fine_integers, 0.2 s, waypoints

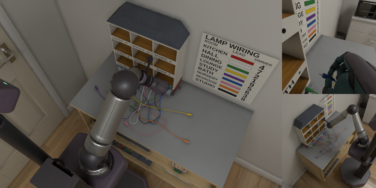R 596 -52 189, 50 -1 -86, -1 -100 1, 0, tips 18 36 106, 18 56 108, 7 45 63, -10 43 56, -22 41 51. Base. Camera -88 -370 1327, 43 30 -85, 51 -86 -5
59570,-5170,18861,30259,-68,8158,0,1801,3567,10600,1850,5630,10809,670,4459,6294,-1006,4317,5570,-2188,4147,5059,0,0,0

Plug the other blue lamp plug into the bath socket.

62300,-3816,18770,30330,26,8149,0,1952,4816,9950,2150,4331,9959,670,4559,6194,-1019,4344,5555,-2148,4148,5055,4,1,0
